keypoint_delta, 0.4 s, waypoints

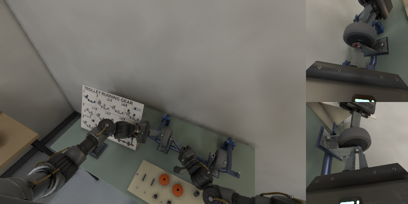R 115 679 362, -48 0 88, 0 -100 1, 12. L 35 680 404, 92 37 14, -26 82 -51, 0. Base. Camera 816, 0 73 69, 100 0 0

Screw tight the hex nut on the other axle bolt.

R501485503497515493501540501 L501500500500500498500500498 B500500500
